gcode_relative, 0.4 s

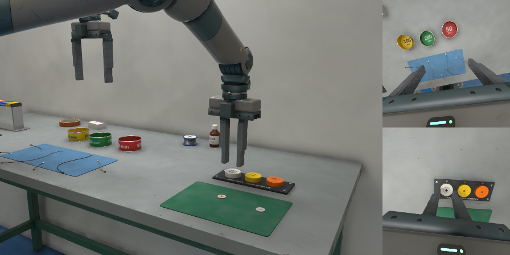R 673 -548 50, 0 0 -100, 0 -100 0, 34. L 595 -94 250, 0 0 -100, 0 -100 0, 128. Camera -103 -972 339, 79 57 -22, 59 -81 0

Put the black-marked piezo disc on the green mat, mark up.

T1 G91 G1 X1.4 Y1.2 Z-15.0 A-0.2 B-0.1 C0.0 S28.1
